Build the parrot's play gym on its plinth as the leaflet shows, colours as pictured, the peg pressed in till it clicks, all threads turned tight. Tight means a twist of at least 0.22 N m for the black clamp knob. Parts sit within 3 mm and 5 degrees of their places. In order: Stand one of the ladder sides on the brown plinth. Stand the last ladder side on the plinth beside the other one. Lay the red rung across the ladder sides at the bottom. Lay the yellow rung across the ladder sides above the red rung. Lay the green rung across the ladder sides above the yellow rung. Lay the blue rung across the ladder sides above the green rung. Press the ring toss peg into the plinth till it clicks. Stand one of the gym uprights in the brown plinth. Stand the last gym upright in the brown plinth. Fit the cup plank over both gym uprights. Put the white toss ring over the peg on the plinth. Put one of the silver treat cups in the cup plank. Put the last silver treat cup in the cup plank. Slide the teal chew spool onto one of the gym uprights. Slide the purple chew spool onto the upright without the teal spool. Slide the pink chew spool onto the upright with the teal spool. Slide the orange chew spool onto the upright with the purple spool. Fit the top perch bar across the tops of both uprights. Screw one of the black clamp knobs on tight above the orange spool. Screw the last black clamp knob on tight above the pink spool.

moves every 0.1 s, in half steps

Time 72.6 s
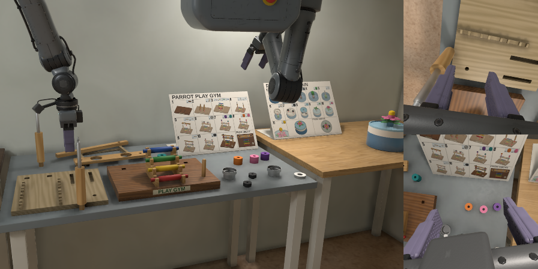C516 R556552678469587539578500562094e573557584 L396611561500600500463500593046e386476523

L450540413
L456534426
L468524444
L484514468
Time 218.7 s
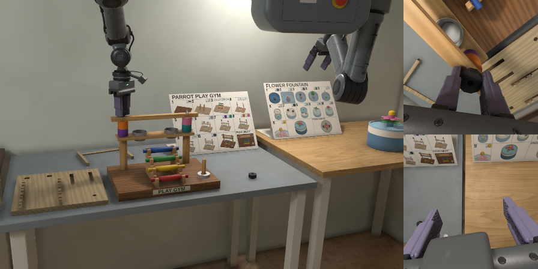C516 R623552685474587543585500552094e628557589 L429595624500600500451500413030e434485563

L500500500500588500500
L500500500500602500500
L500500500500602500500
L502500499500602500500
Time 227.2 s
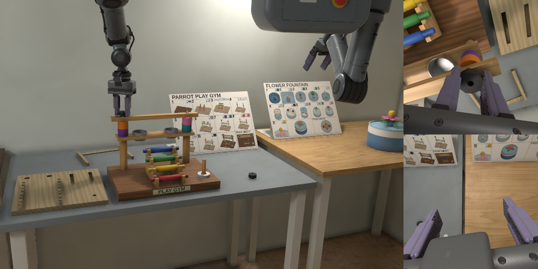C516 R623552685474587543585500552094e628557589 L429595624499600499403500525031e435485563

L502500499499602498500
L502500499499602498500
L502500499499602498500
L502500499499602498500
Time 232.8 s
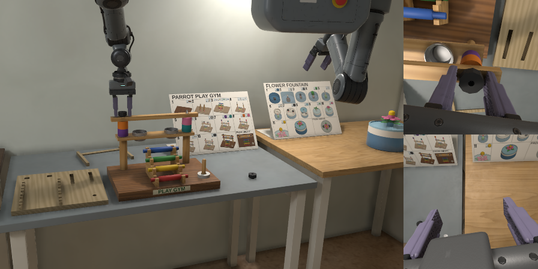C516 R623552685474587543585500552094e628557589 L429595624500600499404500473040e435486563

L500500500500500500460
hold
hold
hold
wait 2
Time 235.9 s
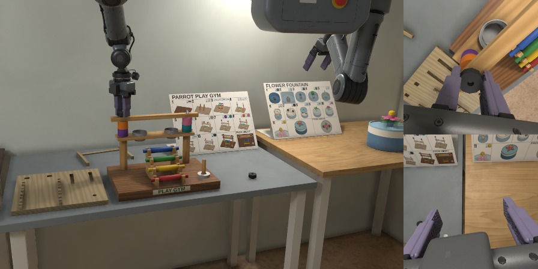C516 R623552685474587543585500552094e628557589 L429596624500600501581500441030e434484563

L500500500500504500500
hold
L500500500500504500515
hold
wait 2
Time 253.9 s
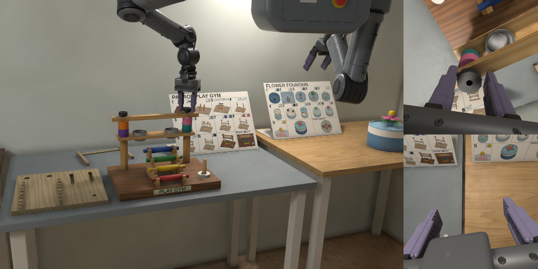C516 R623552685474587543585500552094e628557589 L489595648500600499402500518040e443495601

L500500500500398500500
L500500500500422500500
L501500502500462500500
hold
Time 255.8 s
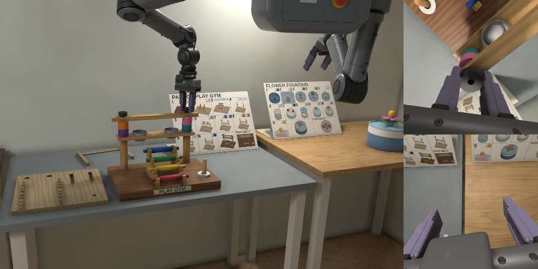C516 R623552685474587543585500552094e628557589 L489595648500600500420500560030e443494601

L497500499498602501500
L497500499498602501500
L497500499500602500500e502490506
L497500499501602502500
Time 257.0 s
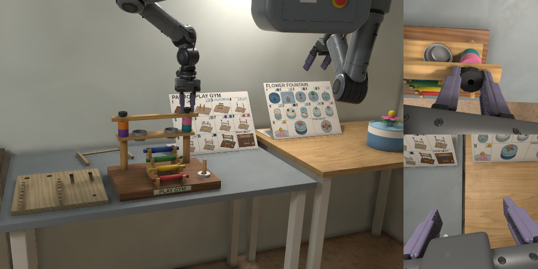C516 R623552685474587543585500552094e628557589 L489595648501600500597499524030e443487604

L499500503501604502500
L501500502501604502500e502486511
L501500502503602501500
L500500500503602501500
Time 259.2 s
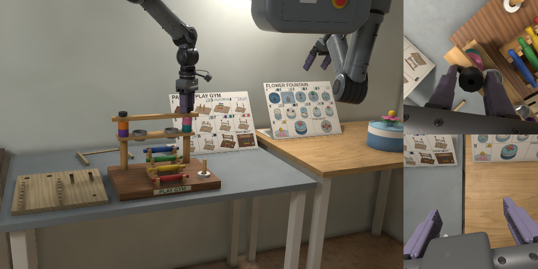C516 R623552685474587543585500552094e629557589 L489595648501600499453500412040e445479610

L500500500500418500500
L500500500500400500500
L500500500500398500500
L500500500500398500500
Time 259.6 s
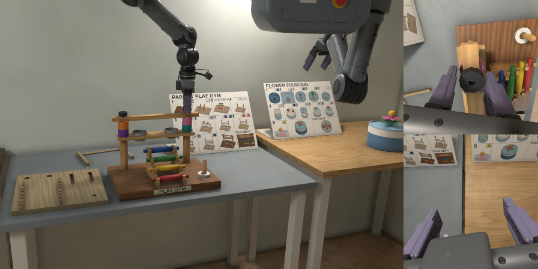C516 R623552685474587543585500552094e629557589 L489595648501600500520500402040e444482608

L500500500500398500500e498508494
L500500500500396500500
L501500502500396500500
L499502498500398500500
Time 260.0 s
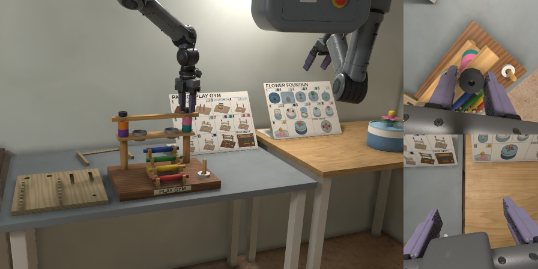C516 R623552685474587543585500552094e628557589 L489595648501600501584500446040e443485606

L500500500500398500500
L500500500500398500500e501510497
L501500502500398500500
L500500500500398500500
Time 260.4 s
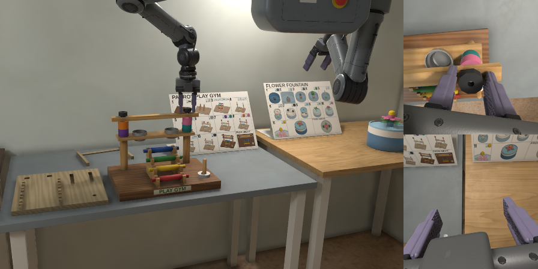C516 R623552685474587543585500552094e628557589 L489595648500600501598500521040e443488604

L499500498500398500500e501508497
L500500500500398500500
L499498503500398500500
L499500498500396500500
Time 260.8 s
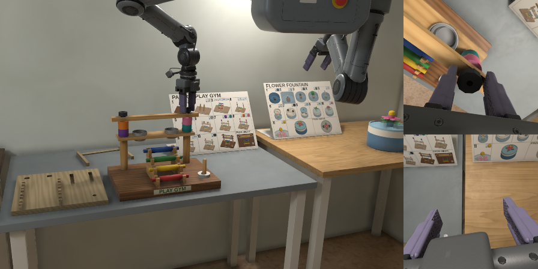C516 R623552685474587543585500552094e629557590 L489595649500600501555500584040e443490603

L499500498500398500500
L500500500500398500500e503506501
L500500500500398500500
L500500500500398500500
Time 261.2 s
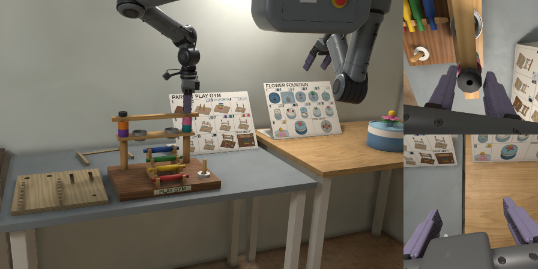C516 R623552685474587543585500552094e628557589 L489595648499600500480499598040e443492602

L500502500500398500500
L500500500500398500500
L502500499499398498500e502506499
L500500500499398498500
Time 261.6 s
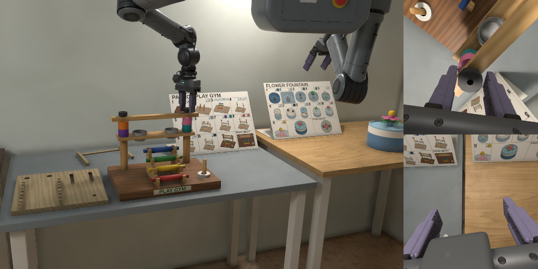C516 R623552685474587543585500552094e628557589 L489595648500600499416500555040e443494601

L500500500500398500500
L501500497500396500500
L500500500500404500500e501504497
L501500502500442500500
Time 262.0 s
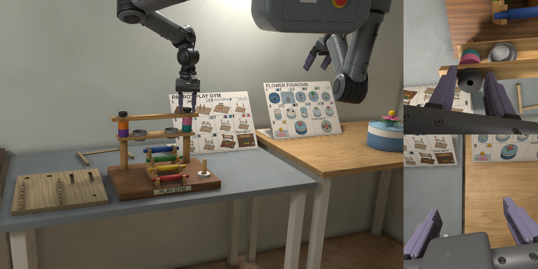C516 R623552685474587543585500552094e628557589 L489595648500600499402500481040e443496600

L501500502500480500500
hold
L500500500500500500460
hold
hold
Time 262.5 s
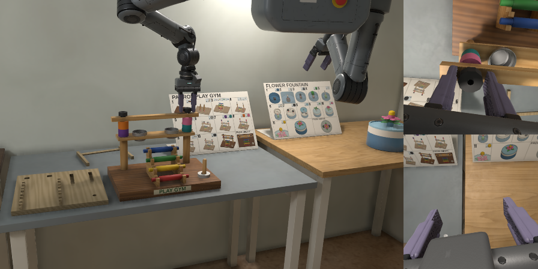C516 R623552685474587543585500552094e628557589 L489595648500600499404500472040e443496600

hold
hold
hold
hold
hold
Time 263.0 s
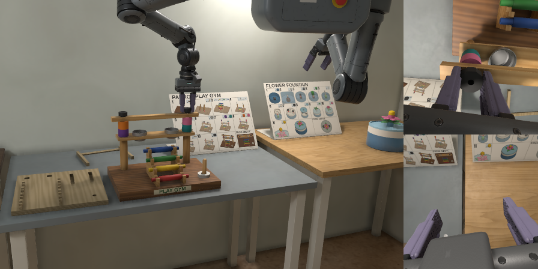C516 R623552685474587543585500552094e628557589 L489595648500600499404500473030e443496600

L500500500500544500500
L500500500500588500500
L500500500500602500500
L498500501500602500500
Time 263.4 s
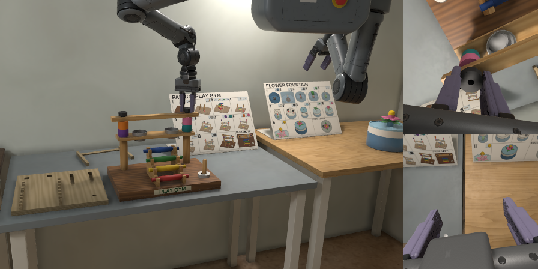C516 R623552685474587543585500552094e628557589 L489595648500600499406500534030e443495601

L498500501500602500500e498484508
L499500498500602500500
L499500498500602500500
L499500498500604500500
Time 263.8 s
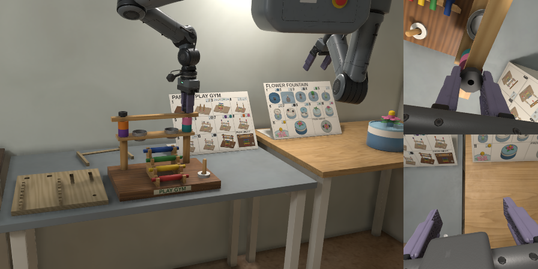C516 R623552685474587543585500552094e628557589 L489595648499600500457500590030e443493602

L498500501500602500500
L498500501500602500500
L498500501501602502500e501486509
L498500501501604502500
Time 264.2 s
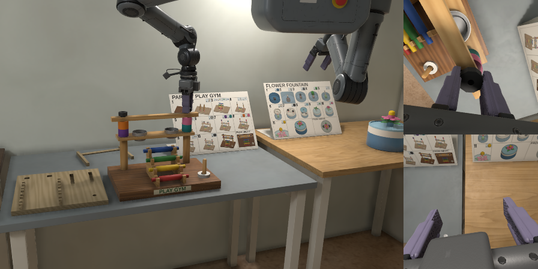C516 R623552685474587543585500552094e628557589 L489595648500600500534500594030e443491603

L498500501501604502500
L498500501501602502500
L498500501501602502500
L498500501501602502500e500484507
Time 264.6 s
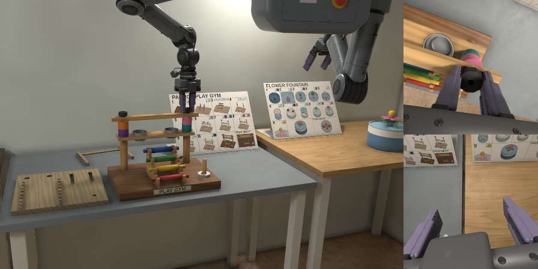C516 R623552685474587543585500552094e629557589 L489595648500600501586499551030e443489604

L500500500501602502500
L500500500501604502500
L500500500501604502500
L499500503501602502500
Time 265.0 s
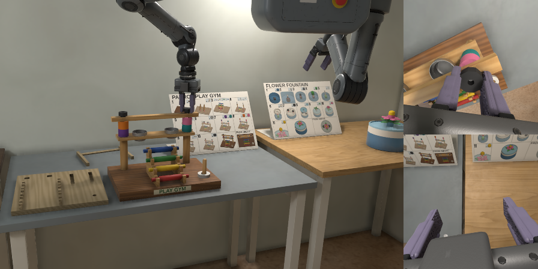C516 R623552685474587543585500552094e628557589 L489595648501600501594499466030e443486605

L499500503501602502500e503484512
L500500500501604502500
L500500500501602502500
L500500500503602501500
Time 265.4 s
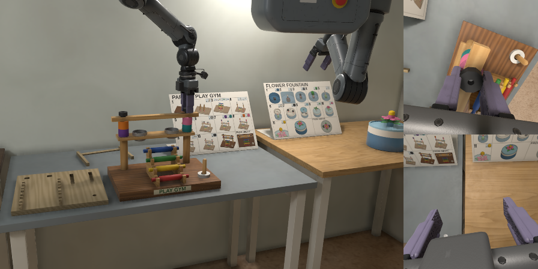C516 R623552685474587543585500552094e628557589 L489595648501600500543499410030e444484607

L498500501501602502500
L499500503500602500500e503482512
L499500503500602500500
L500500500503596501500
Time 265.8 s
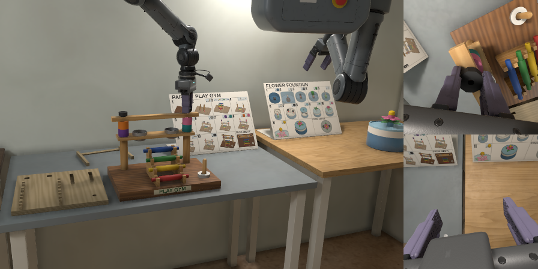C516 R623552685474587543585500552094e628557589 L489595648501600499467499406030e445481610

L500500500503560501500
hold
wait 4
L499500503
hold
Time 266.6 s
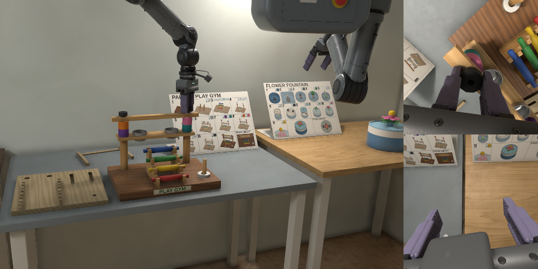C516 R623552685474587543585500552094e628557589 L489595648501600499451500413030e445480610

hold
L499500503500500500510
hold
hold
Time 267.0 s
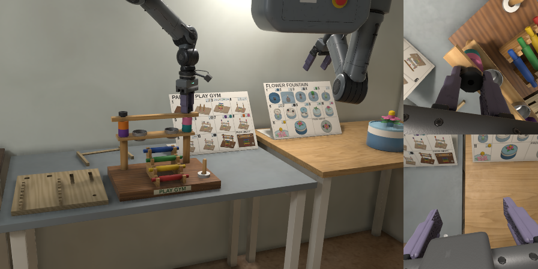C516 R623552685474587543585500552094e628557589 L489595648501600498451499413030e445480611

L500500500503500501500
hold
hold
L500500500500494500500
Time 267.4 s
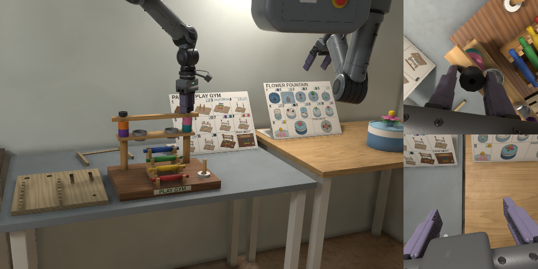C516 R623552685474587543585500552094e628557589 L489595649501600500451500413040e445480610

L500500500500458500500
L500500500500418500500e496504493
L499500498500400500500
L500500500500398500500
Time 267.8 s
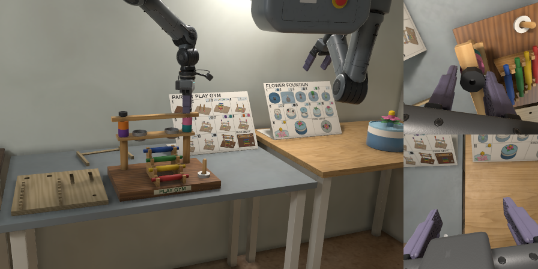C516 R623552685474587543585500552094e629557589 L489595649501600500501500400040e444481609

L500500500500398500500
L500500500500398500500
L500500500500398500500
L500500500500396500500e498508494
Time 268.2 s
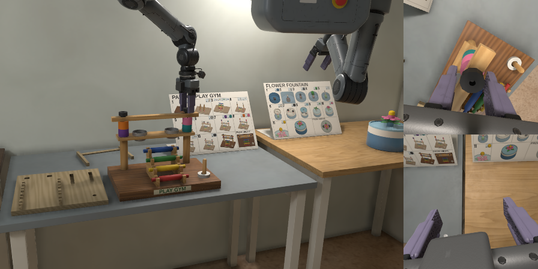C516 R623552685474587543585500552094e629557590 L489595649501600501571500430040e444485606

L500500500500396500500
L501500502500398500500
L500502500500398500500
L500500500500398500500
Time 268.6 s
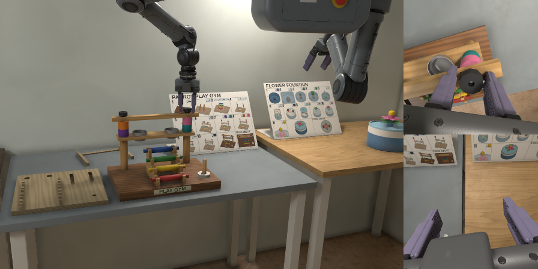C516 R623552685474587543585500552094e628557589 L489595649500600501600500501040e443487605

L499500498500398500500e501508497
L499500498500398500500
L500500500500398500500
L500500500500398500500
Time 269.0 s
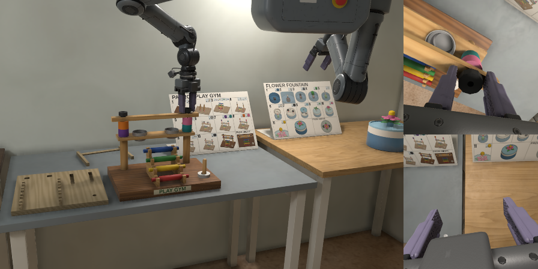C516 R623552685474587543585500552094e628557589 L489595648500600501570500571040e443490604

L500500500500396500500e502508499
L500500500500398500500
L500500500500398500500
L499500498498398501500
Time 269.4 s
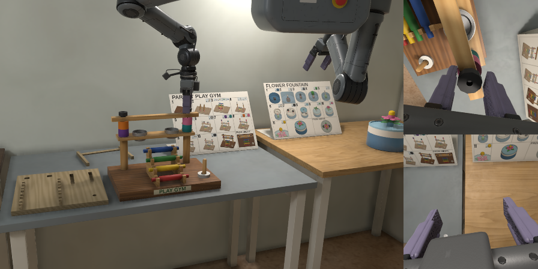C516 R623552685474587543585500552094e628557589 L489595648499600500499500600040e443492603

L500500500500398500500
L501500502500398500500e502508499
L499500498500398500500
L500500500500396500500
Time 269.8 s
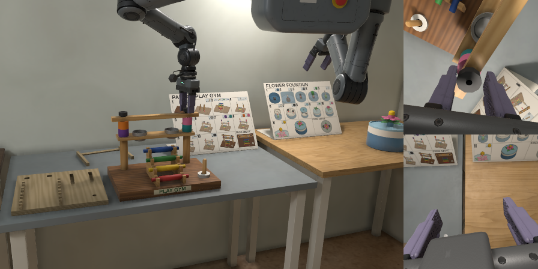C516 R623552685474587543585500552094e629557589 L489595648499600499429500570040e443494602

L502500499500398500500e501506497
L500500500500398500500
L501500502500398500500
L500502500500404500500
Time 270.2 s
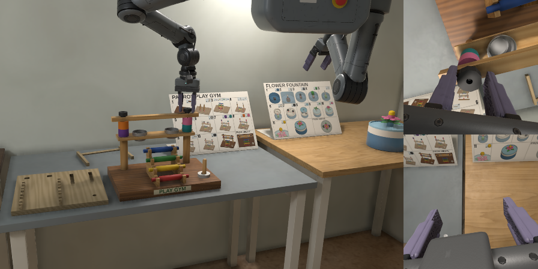C516 R623552685474587543585500552094e628557589 L489595648500600499400500499040e444496601

L500500500500442500500
L499500498500480500500
L500500500
L501500502500500500460
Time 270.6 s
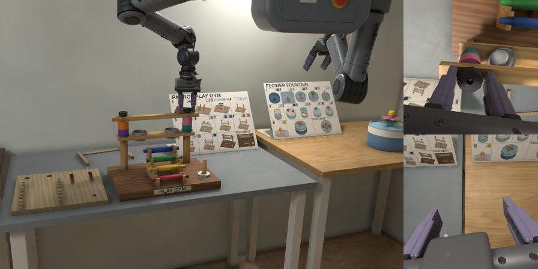C516 R623552685474587543585500552094e628557589 L489595648500600499404500473040e444497600

hold
hold
hold
hold
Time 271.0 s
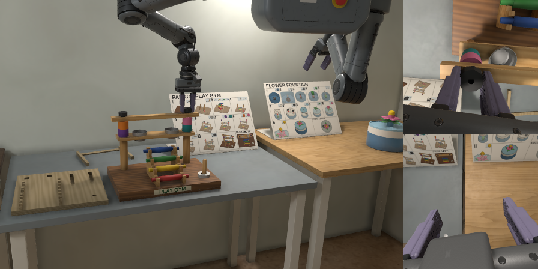C516 R623552685474587543585500552094e628557589 L489595649500600499404500473031e444497600

hold
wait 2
L499500498500544500500e498488504
L499500498500588500500
L499500498500602500500
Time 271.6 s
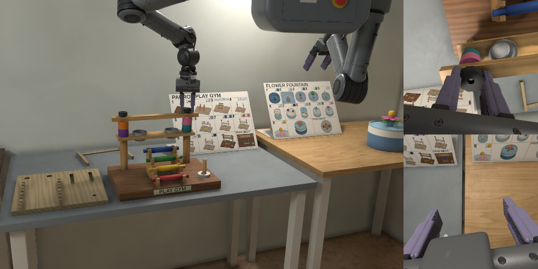C516 R623552685474587543585500552094e628557589 L489595648500600499400500495030e443495601

L497500499500602500500
L497500499500602500500
L497500499500602500500
L497500499500602500500e501486509
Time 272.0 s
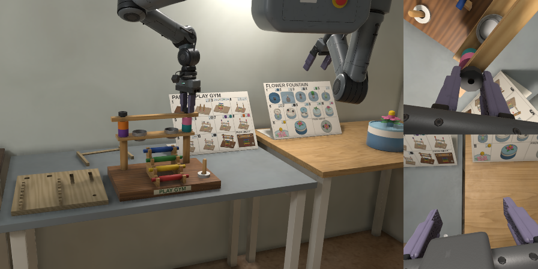C516 R623552685474587543585500552094e628557589 L490595649500600499433500574030e443494602

L497500499501602502500
L497500499501604502500
L496500501501604502500
L496500501501602502500
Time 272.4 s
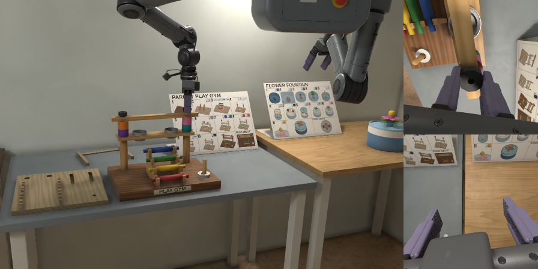C516 R623552685474587543585500552094e628557589 L490595648500600500506500600030e443492603

L496500501501602502500e500486507
L496500501501602502500
L497500502501602502500
L498500501502602503500
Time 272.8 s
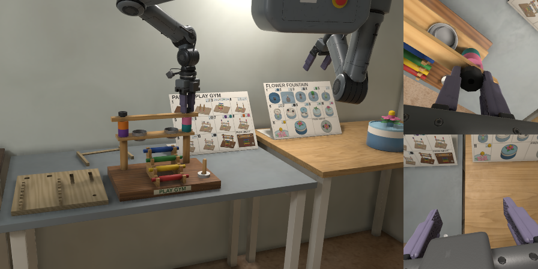C516 R623552685474587543585500552094e628557589 L489595648501600500574499567030e443489604

L498500501502602503500e501486509
L499500503501602502500
L498500504501604502500
L499500503503602501500
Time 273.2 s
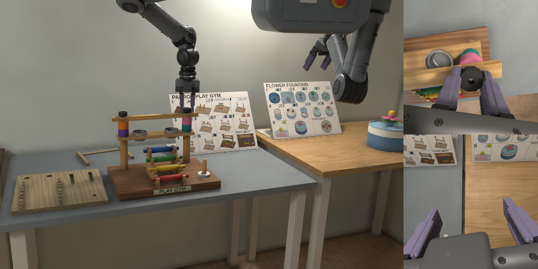C516 R623552685474587543585500552094e628557589 L489595648501600500600499505030e443487605

L499500503503602501500
L501500502504604502500e501482509
L501500502503602501500
L499500503503602501500
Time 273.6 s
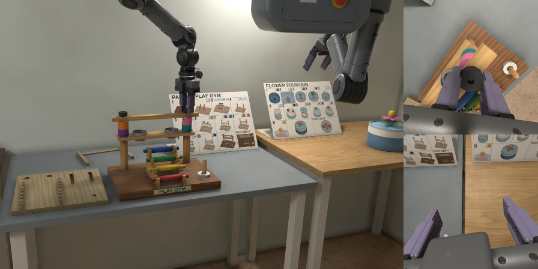C516 R622552684474587543585500552094e628557589 L489595648501600500567499426030e444484607

L501500502503602501500
L501500502503602501500
L501500502503604501500
L501500502503604501500e508482516
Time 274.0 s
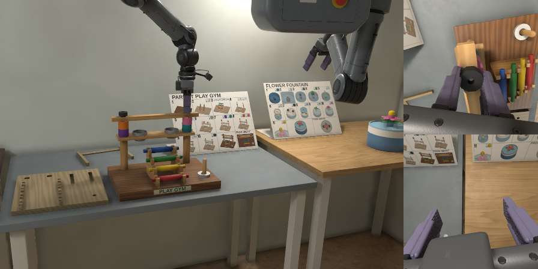C516 R623552685474587543585500552094e628557589 L489595648501600499495500400030e444482609

L501500502500594500500
L501500502500558500500
L500500500502520499500
hold
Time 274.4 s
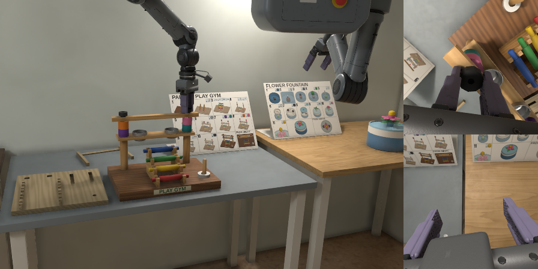C516 R623552685474587543585500552094e628557589 L489595648501600499451500413030e445479611

hold
L501500502500500500510
hold
hold
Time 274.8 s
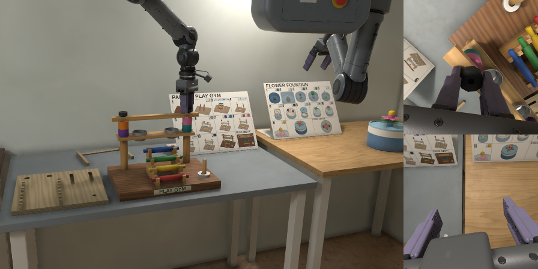C516 R623552685474587543585500552094e628557589 L489595648501600499451499413030e445479611

hold
L500500500502494499500
L499500498500456500500
L499500498500418500500
